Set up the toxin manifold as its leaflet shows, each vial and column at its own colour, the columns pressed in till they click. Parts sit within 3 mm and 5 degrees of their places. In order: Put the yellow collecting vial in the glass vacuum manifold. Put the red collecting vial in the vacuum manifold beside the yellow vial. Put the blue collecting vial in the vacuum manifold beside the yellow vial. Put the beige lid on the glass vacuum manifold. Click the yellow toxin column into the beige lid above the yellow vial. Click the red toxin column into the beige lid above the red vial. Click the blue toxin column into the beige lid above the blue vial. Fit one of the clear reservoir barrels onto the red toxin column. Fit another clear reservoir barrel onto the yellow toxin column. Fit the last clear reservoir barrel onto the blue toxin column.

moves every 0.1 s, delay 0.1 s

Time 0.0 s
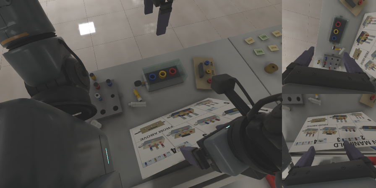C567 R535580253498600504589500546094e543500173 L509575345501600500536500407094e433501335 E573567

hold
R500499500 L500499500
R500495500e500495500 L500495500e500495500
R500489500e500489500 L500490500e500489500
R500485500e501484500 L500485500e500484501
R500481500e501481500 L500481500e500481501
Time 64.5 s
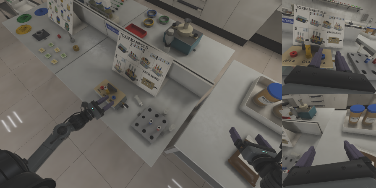C563 R606642278524558578596500470094e615571156 L452677331571519568569502428042e377634218 E529563

L547506471494507508500e509505497
L548507471494507507500
L548506471494506507500
L548506471494506508500e510509506
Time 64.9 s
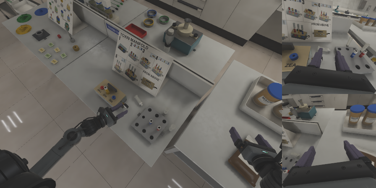C563 R606642278524558578596500470094e615571156 L473680318574533559562503421042e382637216 E529563

L547506471494506508500e502507518
L546506471494506507500e499507529
L546506471494506507500e502509534
L544506472495506507500e507510537
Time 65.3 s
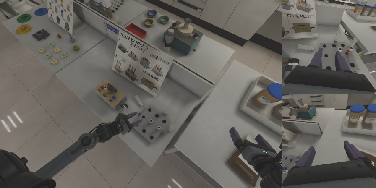C563 R606642278524558578596500470094e615571156 L494682305574546549554502416042e384640223 E529563

L540505475495506507500e511510537
L532504479496505506500e513509530
L523503484497503504500e511507522
L515503489497502502500e508504516
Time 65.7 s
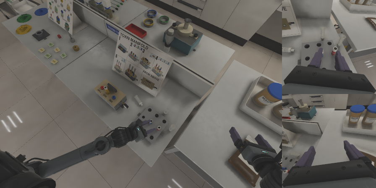C563 R606642278524558578596500470094e615571156 L511684295572557539547501412042e388645238 E529563

L510501494498502501500e505502512
L505500497e502500511
L502501499500500501500e499499509
Le499499506
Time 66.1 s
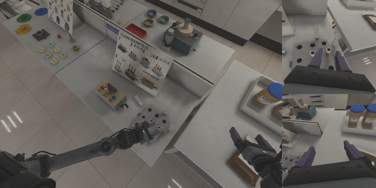C563 R606641278524558578596500470094e615571156 L516685291572560536545500411042e391646244 E529563

hold
hold
L502506501500500500494e500500508
L505512502e502499517
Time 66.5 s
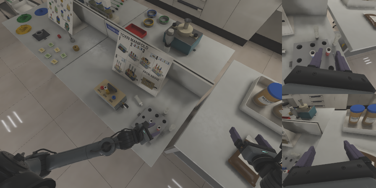C563 R606642278524558578596500470094e615571156 L516685291571560536545500411042e391646245 E529563

L508518505e505499524
L510523505e508499526
L509523505e509500522
L508520505
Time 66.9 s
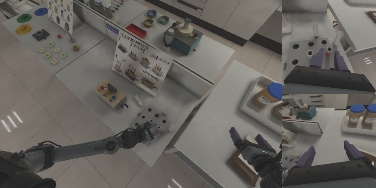C563 R606642278524558578596500470094e615571156 L520693293571560536545500411036e393645255 E529563

L506516503
L505511501
L502505501
hold
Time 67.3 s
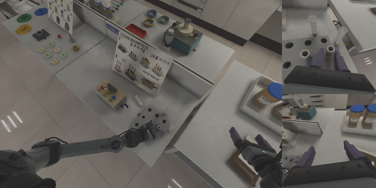C563 R606642278524558578596500470094e615571156 L523700294571560536545500411036e397646258 E529563

L500501501500500500463
hold
hold
hold
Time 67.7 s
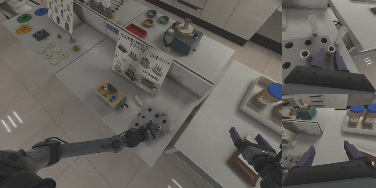C563 R606642278524558578596500470094e615571156 L523700294572560536545500411026e397646258 E529563

L500501500
hold
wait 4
L500492500
L499484500
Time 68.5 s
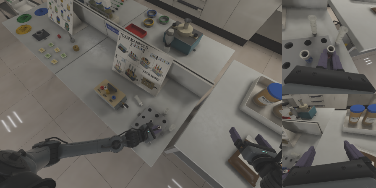C563 R606642278524558578596500470094e615571156 L523700295572560536545500411015e397646258 E529563

L493482502500499500500
L484484504500497500500
L471485507500494500500
L460486511500492500500
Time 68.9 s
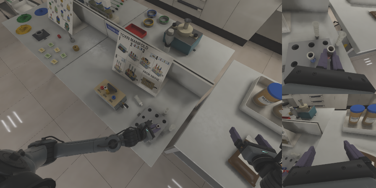C563 R606642278524558578596500470094e615571156 L519693295571560537547500412015e393645258 E529563

L453487513500491500500
L451486516500490500500e464478495
L451487520500489500500
L452488524501489500500
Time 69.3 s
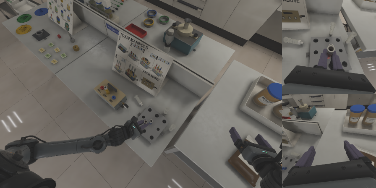C563 R606642278524558578596500471094e615571156 L499687301565560546558500419015e377636257 E529563

L454489528501489500500
L456491530500489500500
L456491531500489500500
L455491532500489500500
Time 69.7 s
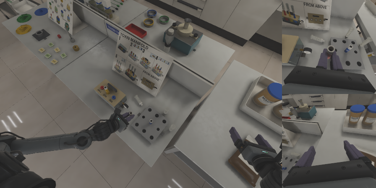C563 R606642278524558578596500471094e615571156 L479682313556560557571500430015e365624260 E529563

L455491532500489500500
L456491532500489500500
L456491532500489500500
L456491532500489500500
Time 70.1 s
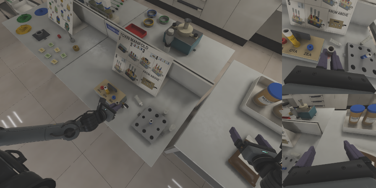C563 R606642278524558578596500471094e615571156 L459678327547560565582499442015e356608266 E529563

L455491531501489501500
L455492531501489501500
L457492531500489500500
L462493531500490500500
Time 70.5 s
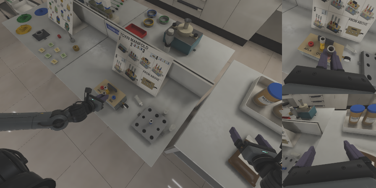C563 R606642278524558578596500470094e615571156 L439674340535560572590500456015e352590276 E529563

L474497531500492500500
L487501530500495500500
L498504524500497500500
L504505519
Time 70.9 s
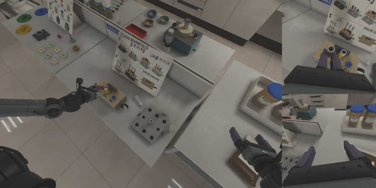C563 R606642278524558578596500470094e615571156 L427673354527560576594499467015e353580282 E529563

L506505513
L505503508
L503502504
hold
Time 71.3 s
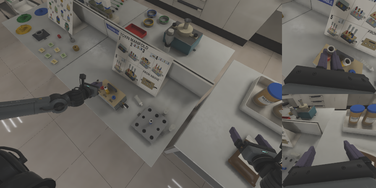C563 R606642278524558578596500470094e615571156 L429675361526560576595500468015e353591278 E529563

hold
hold
hold
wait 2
L500505500
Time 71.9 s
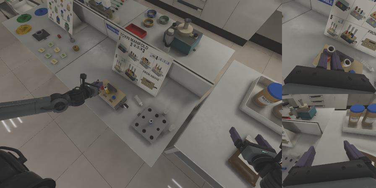C563 R606642278524558578596500470094e615571156 L429675361526560576595500468015e353591277 E529563

L500510500500500501500
L501511500
L500509500
L500508500
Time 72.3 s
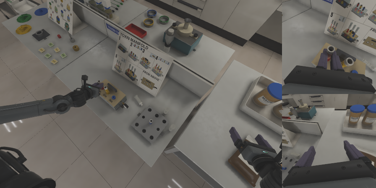C563 R606642278524558578596500470094e615571156 L430679361525560576595500468015e354596276 E529563

L500508500
L500505500
L500503499499500500500
hold
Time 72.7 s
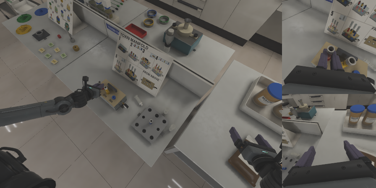C563 R606642278524558578596500470094e615571156 L430681361525560576595500468015e355599274 E529563

hold
L500506499
L500510499
L500514499
L500517499
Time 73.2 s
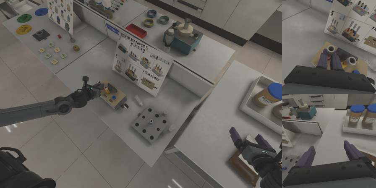C563 R605642278524558578596500470094e615571156 L430681361526560576595500468015e355599274 E529563

hold
hold
hold
L500512499498500501500
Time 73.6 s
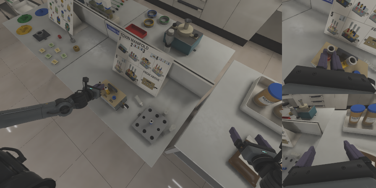C563 R605642278524558578596500470094e615571156 L430681361526558577595500468015e355601273 E529563

L500507499
L500503500499500500500
L500500500500500500500e500502497
L500499500
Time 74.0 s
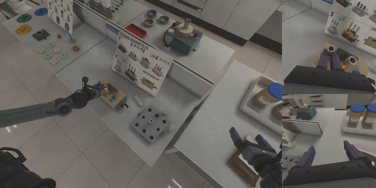C563 R606642278524558578596500470094e615571156 L430681361526558577595500468015e355600274 E529563

L500498500
L500497500
L500497501
L501497501
